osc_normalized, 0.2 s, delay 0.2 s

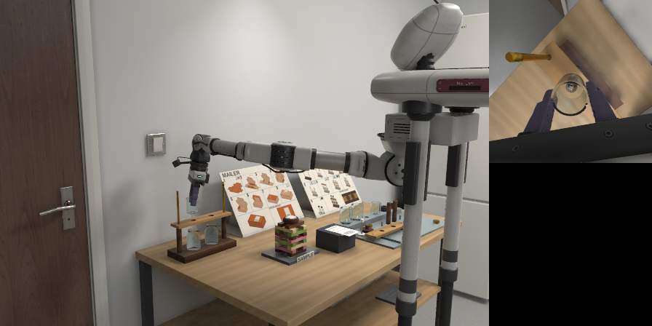R 904 300 991, 10 17 -98, 86 -51 0, 45. Base. Camera -399 1338 1419, 69 -70 -17, -71 -70 -1

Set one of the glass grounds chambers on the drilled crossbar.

[-0.001, 0.000, -0.037, 0.000, 0.000, 0.000, 0.35, 0.000, 0.000, 0.000]
